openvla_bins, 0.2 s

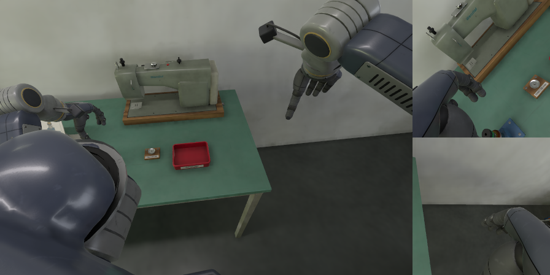R 226 -90 482, 0 65 76, 58 -62 53, 96, tips 15 -12 123, 21 106 124, 4 106 125, -13 107 122, -28 104 102. L -374 -25 652, 1 66 75, -17 74 -65, 64, tips 15 -8 124, 24 -86 126, 6 -87 125, -10 -41 66, -21 -39 60. Camera 751, 0 -65 -76

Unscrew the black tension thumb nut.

128 128 128 128 128 128 255 128 128 128 128 128 128 128 128 128 128 128 128 128 128 128 100 135 151 128 117 117 170 128 128 128 128 128 128 128 128 128 128 128 128 128 128 128
